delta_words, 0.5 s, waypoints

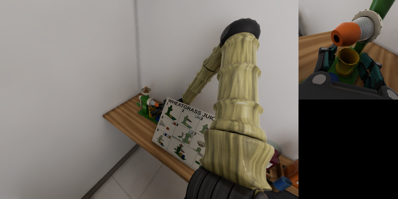R 33 573 684, -91 39 14, 15 2 99, 70. Base. Head -39 34. Camera 635, 0 56 83, 100 0 0

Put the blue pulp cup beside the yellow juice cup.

R right 32 up 13 near 4 tipaway 0 B500500500 E500500
